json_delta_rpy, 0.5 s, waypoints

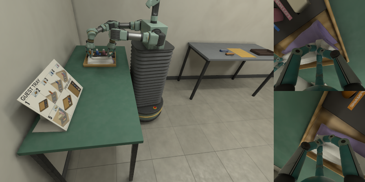R 658 -152 75, 20 -2 -98, -97 11 -20, 12, tips 0 4 144, 16 11 144, -16 11 145. L 444 -127 76, 20 -2 -98, -97 11 -21, 7, tips 0 0 145, 13 -9 146, -16 -9 144. Base. Camera 560 1267 715, -25 -73 -64, -96 26 7

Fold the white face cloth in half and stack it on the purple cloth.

{"right": {"position": {"x": -3.9, "y": -33.9, "z": -28.3}, "rotation": {"roll": -0.1, "pitch": 0.0, "yaw": 0.0}, "grip": 0.00, "thumb": {"thumb_x": 0.0, "thumb_y": 9.0, "thumb_z": -5.5}, "index": {"index_x": -10.7, "index_y": -7.6, "index_z": -5.4}, "middle": {"middle_x": 11.7, "middle_y": -7.9, "middle_z": -6.1}}, "left": {"position": {"x": -4.4, "y": -34.6, "z": -28.6}, "rotation": {"roll": -0.1, "pitch": -0.1, "yaw": -0.1}, "grip": 0.00, "thumb": {"thumb_x": 0.0, "thumb_y": -9.8, "thumb_z": -6.1}, "index": {"index_x": -14.0, "index_y": 10.3, "index_z": -9.1}, "middle": {"middle_x": 9.1, "middle_y": 5.6, "middle_z": -4.9}}, "base": {"forward": 0.0, "left": -0.1, "turn_left": 0.0}}
